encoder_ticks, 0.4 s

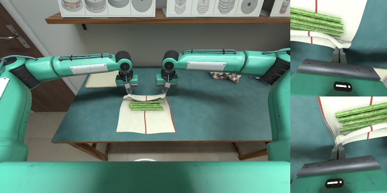R joints 96 34 -100 107 92 -82 72, 546 -114 834, 0 0 -100, -1 100 0, 3. L joints 90 32 -93 107 89 -86 76, 539 91 836, 1 -1 -100, -1 100 -1, 2. Torso joints 506. Base. Head 0 50. Camera 133 0 1292, 64 0 -77, 0 -100 0
3139,2433,905,3266,3095,1118,2869,3,3075,2412,986,3269,3056,1067,2913,2,506,0,0,2048,2047,2618

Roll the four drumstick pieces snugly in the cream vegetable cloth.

3167,2438,918,3275,3126,1097,2870,4,3103,2414,999,3271,3087,1047,2913,0,504,0,0,2048,2047,2616
